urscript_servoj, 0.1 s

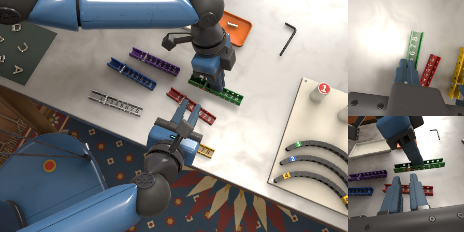R joints -1 -9 92 61 -42 107, 511 -77 86, 69 60 -41, 66 -75 1, 17. L joints -20 35 47 16 -70 -35, 605 -37 49, 11 -31 -94, -78 -61 11, 2. Torso joints 767. Camera 346 -296 792, 17 29 -94, 90 -44 3
servoj([-0.0158, -0.1592, 1.6019, 1.0713, -0.7361, 1.8678]) # right
rq_move(209) # right
servoj([-0.3417, 0.6052, 0.8163, 0.2842, -1.2296, -0.6160]) # left
rq_move(250) # left
set_torso([0.767])

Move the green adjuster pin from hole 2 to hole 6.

servoj([-0.0489, -0.1163, 1.5462, 1.0683, -0.7152, 1.8775]) # right
servoj([-0.3037, 0.6187, 0.7986, 0.4218, -1.3097, -0.6007]) # left
rq_move(255) # left
